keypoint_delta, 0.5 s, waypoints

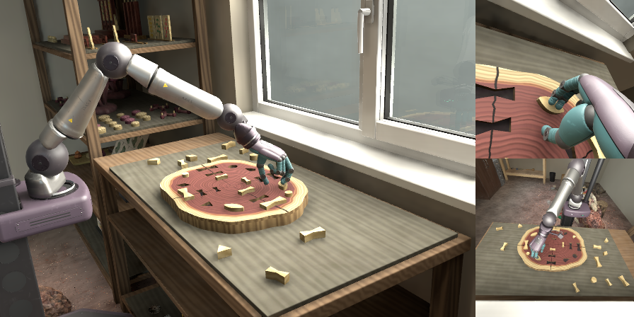R 78 511 1318, 4 100 0, 100 -4 -8, 34, tips 15 21 124, 23 70 124, 6 70 124, -10 40 66, -21 39 60. Base. Camera 582, -2 31 95, 100 6 0

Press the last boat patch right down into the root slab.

R505486522521498504464502506t502522495i499491499m499490498r500500498l500501498 B500500500
